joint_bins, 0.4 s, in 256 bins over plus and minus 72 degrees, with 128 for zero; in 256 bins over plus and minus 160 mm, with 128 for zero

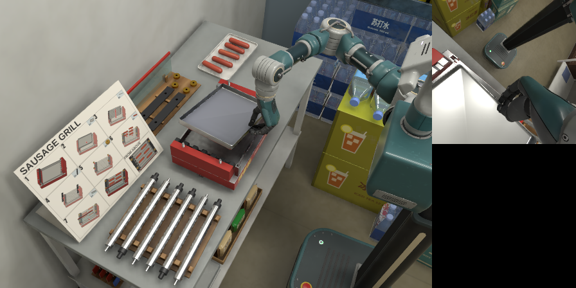R joints 88 38 -80 109 -81 90 70, 479 -40 163, 53 17 -83, -85 7 -53, 1, tips 17 39 124, 20 55 125, 4 55 125, -12 49 121, -28 53 109. Torso joints 622. Base. Camera 230 809 1196, 25 -56 -79, -91 -42 1

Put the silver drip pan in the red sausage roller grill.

122 130 126 129 122 122 123 0 128 128 128 128 128 128 128 128 128 128 127 127 128 128 128 128 128 128 128
